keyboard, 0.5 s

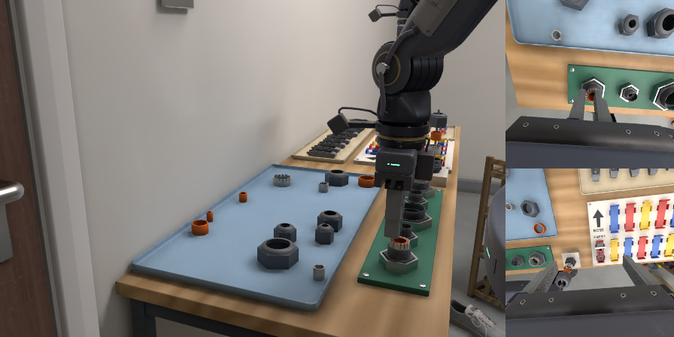R 373 109 1158, -1 100 0, 41 0 91, 110. L 200 269 621, 0 100 0, 41 0 91, 14. Base. Camera 1164, 0 28 96, 100 1 0

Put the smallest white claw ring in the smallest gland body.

L> a98 f8 s22 z16
